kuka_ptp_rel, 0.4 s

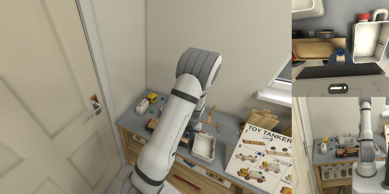R joints 89 32 121 0 27 167, 70 -448 845, 0 0 -100, -97 -25 0, 24. Torso joints 491. Base. Head -51 39. Camera -23 83 1534, 49 -60 -63, -78 -63 0

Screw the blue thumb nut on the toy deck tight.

PTP_REL {A1 0.02, A2 -0.17, A3 -0.09, A4 -0.09, A5 0.25, A6 -39.63}
GRIP(38.8)
